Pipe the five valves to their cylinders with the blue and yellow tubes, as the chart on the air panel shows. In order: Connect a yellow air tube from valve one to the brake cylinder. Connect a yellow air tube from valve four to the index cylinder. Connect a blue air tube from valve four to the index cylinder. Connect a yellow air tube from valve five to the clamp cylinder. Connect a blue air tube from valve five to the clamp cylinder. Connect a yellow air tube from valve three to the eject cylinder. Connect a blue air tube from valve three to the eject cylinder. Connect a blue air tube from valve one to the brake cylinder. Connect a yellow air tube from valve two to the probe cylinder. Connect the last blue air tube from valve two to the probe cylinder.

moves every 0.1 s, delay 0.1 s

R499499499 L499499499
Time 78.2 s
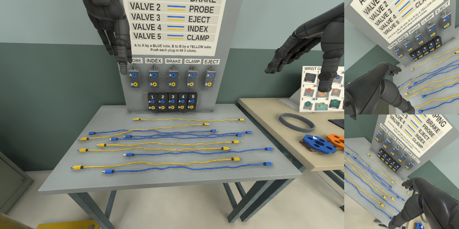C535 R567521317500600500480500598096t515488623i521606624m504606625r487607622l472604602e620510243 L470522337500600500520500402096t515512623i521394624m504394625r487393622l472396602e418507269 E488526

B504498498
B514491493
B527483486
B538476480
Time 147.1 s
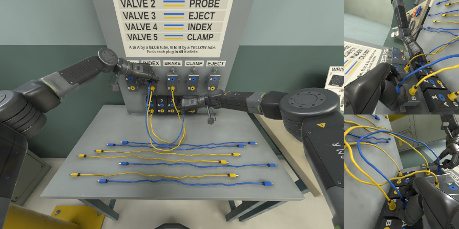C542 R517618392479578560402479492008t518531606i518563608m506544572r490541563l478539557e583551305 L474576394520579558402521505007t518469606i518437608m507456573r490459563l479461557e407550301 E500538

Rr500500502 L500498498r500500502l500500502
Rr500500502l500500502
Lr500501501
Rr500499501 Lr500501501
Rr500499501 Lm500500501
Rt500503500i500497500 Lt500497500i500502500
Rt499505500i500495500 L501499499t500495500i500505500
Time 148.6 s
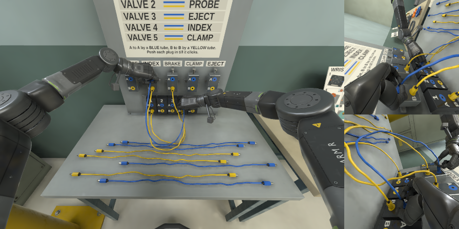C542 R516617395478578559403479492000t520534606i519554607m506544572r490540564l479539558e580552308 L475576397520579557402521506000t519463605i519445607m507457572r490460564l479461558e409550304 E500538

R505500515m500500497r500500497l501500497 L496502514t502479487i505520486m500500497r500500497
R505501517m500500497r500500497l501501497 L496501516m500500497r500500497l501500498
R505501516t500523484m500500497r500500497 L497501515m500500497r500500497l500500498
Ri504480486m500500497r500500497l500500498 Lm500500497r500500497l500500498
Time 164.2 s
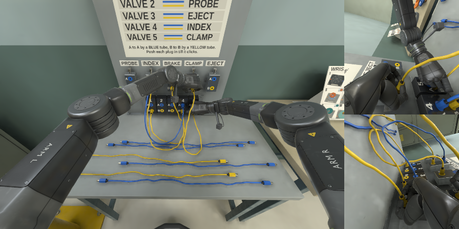C542 R532629397481576562402479496003t519535605i518559607m507545563r490544556l478542551e584561305 L529589399517576562402521502002t519466606i518442608m507455562r490457556l478458551e449558311 E500538

hold
hold
R501498502t500512494i502487493 L495499502t501486493i503514492
R500498500t500502499i500497499 L495499501t500498499i500503499
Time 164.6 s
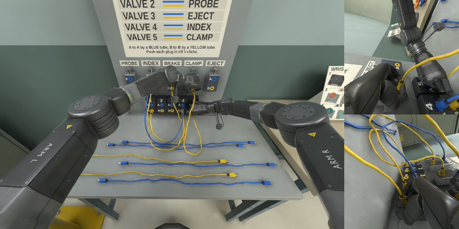C542 R532629397481576563402479496003t519535605i519559607m507545563r490544556l478542551e584561305 L529589398517576562402521502003t519466606i518442608m507455562r490457556l478458551e448558311 E500538

Rt500499500i500501500 L495499500499499500500t500501500i500499500
R500498499t500498500i500501500 L495498499t500502500i500499500
R500498495t500498500i500502500 L497498495t500502501i500499500
R500498491 L498498491t500502501i500499500
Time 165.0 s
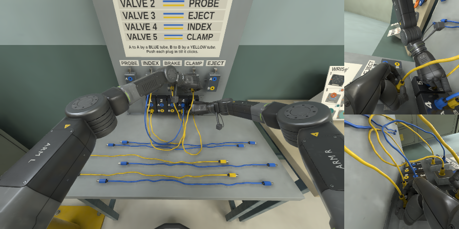C542 R532629396482576563402479497006t519532606i518561608m507545563r490544556l478542551e586560304 L529590397517577562402521501006t519468606i518439608m507455562r490457556l478458551e447557311 E500538

R500498487 L498498487t500502499
R499498486 L499498486t500500499i500499499
R499497490 L499498490t500499499
Rt499500500m500499505r500499502l500500502 Lm500500501r500501501l500500501
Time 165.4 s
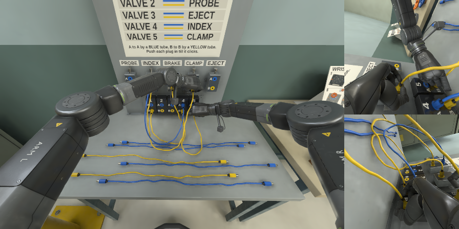C542 R532629392482576563402479497007t519532606i518562608m507545563r490544556l478542551e590558302 L529589393517577562402521501007t519469606i518438608m507455562r490457556l478458551e442556311 E500538

Ri500501500m500499506r500497504l501498505 Lt499500500i500499500m500501505r500502503l501502503
Rm500500506r500496505l501497505 Lm500502507r500503504l501502505
Rm500500506r500498505l501498505 Lm500502508r500502506l500501503
R499499499t499499501m500499505r500500504l500500503 Lm500500506r500500504l500500502
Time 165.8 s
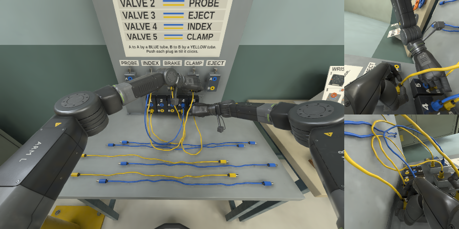C542 R532629391482576563402479497007t518532606i518563608m507544570r490540562l479539556e590558302 L529589393517577562402521501007t518469606i518437608m507457570r490460561l479460555e442556311 E500538

Rt499502501i500498500m500499504r500500504l500500503 Lt499498500i500503500m500500505r500500505l500501505
Rt499505500i500495500r500500503 Lt499495500i500505500
R498498499t500505500
Ri500495500 Li501505500r500500501
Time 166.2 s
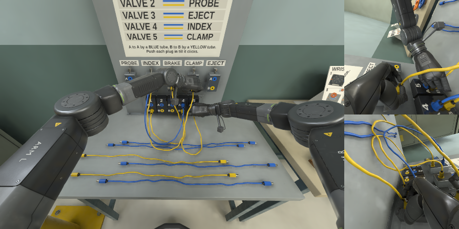C542 R532629392482576563402479497001t517535606i518559608m507543574r490540566l478539559e590558302 L529589393517577562402521501001t518465606i518441608m507457574r490460566l478461560e442556311 E500538

Rt500498500i500495500 L500499499i501505500
R499498502t500496500i501495500 L499498502t500499500i501505500
R500498506t500498500i500500499 L498499505t500499499i500503498
R501499508t501509496i501494496m500500499r500500499l500500499 L496499508t501488494i502512493m500500497r500500497l501499498
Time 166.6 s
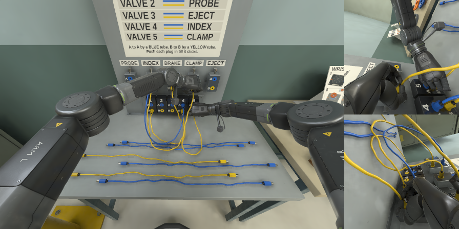C542 R532628393482576562402479497000t518533606i519554608m507543574r490540566l478539559e589558303 L529589394517577561402520501000t518465606i519445608m507457574r490460566l478461560e443556311 E500538

R501498510t501517491i503487491m500500497r500500497l501500497 L495500512t502480488i504518487
R501498513t502522487i505481487 L494501514t503478486i505520485m500500497r500500497l501499497
R502499515t501522486m500500497r500500497l501501497 L492502516m500500497r500500497
R503499516t501522486m500500497r500500497 L493502517m500500497r500500497l500500498
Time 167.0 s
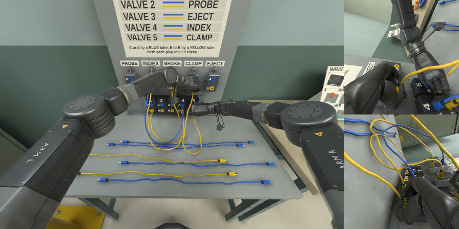C542 R531628396481576562402479496000t521535606i519554606m507543570r490540562l479540556e586560306 L529590398518577561402521502000t519462604i519446606m507457570r490460562l479460556e447558312 E500538

R504500514t500522485i504481487m500500497l500500498 L492500516i504519487m500500497r500500497l500500498
R504500514m500500497r500500497l500500498 L491499516t502481489m500500497r500500497l500500498
hold
Rm500500497r500501497l500501498 Lm500500497r500499497l500499498
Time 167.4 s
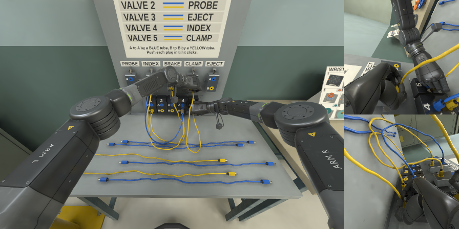C542 R531628398481576562402479495000t522536606i520555606m507544566r490540559l479540553e584561308 L529590399518577561402520503000t519462604i520446606m507457566r490459558l478460554e449559313 E500538

hold
Rm500500497r500501498l500501498
Lm500499498r500499499l500499498
hold
Rm500501499r500501499
R504500512t499520488i503483490m500501500r500501500 L491499515t501483490i503517489
R504500509t498510494i501493496m500500504r500500503l501499502 L491499511t500492497i501507496m500500504r500500503l500501501
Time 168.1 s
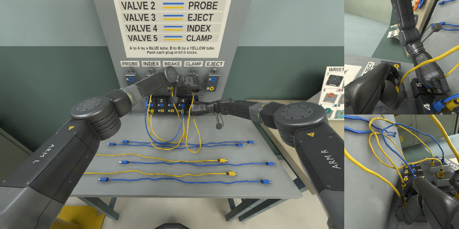C542 R531628398481576562402479495000t522536606i520555605m507544563r490542556l478541551e584561308 L529590399518577561402521503000t519462604i520446606m507456563r490458557l478458551e449560314 E500538

R504500505t496497499i499506501m500500506r500499508l501498505 L491499507t499505502i499494501m500500506r500501504l501502505e487493500
R503500501t496492501i498512502m499500506r500500506l501498507 L491499502t499510504i498488502m500500506r500502508l501502508e484492501
R503497497t495491502i497512503m499500506r500500504l500499505 L492497498t499512505i498487503m499500506r500501506e484491500
R503490492t495490504i497512504m500500505r500500502l500500503 L493492494t498509502i497488503m499500505r500500504
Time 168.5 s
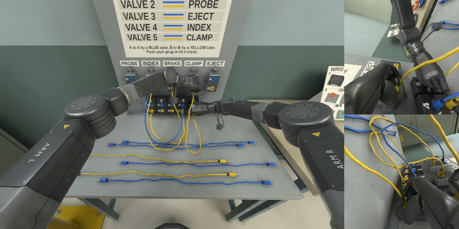C542 R532628395482576563402479497006t519532605i519560605m506544570r490541563l479539557e587559304 L528590396517577562402520502006t518468606i519439605m507456570r490460563l479461557e444557312 E500538

R502483485t498497501m500499503 L494486490t499503500i497491503m500501504r500500502
R504476477t500500499i500500501m500500502r500500502l500500501 L495481483t500500499
R504472468t501501499i500497500r500499501 L496482474i499498501
R502470460 L495488466i500503500
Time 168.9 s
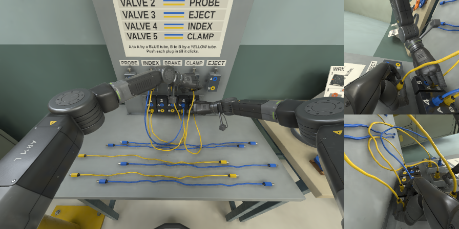C542 R534622388482576563402479497014t517527607i517569609m506543574r490541566l479539559e597550298 L526586391517577562402521501015t517473607i517428608m506457574r490460566l479461559e437551310 E500538

R500470456 L495494461500498500500i501505499
R499473459 L495499462500494501500
R500475462 L495502463499491502500e487465491
R500474460i500500499 L492504462498488502500e487478492
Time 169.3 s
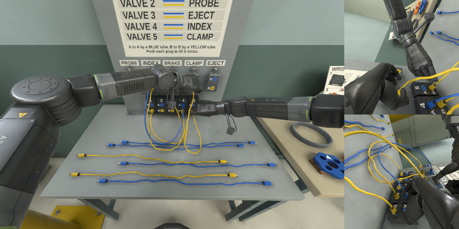C542 R535610371482576563402479497014t517527606i517567608m506544574r490540566l479539560e607540289 L524584376512577563402519495013t518473606i517433608m506457574r490460566l479461559e428538307 E500538

R501472457499501500500 L488505460499485502500
R502473457499506499500 L479505462500483502500
R504477462499513498500 L472505466500483502500
R511483468499518497500 L465508473499483502500
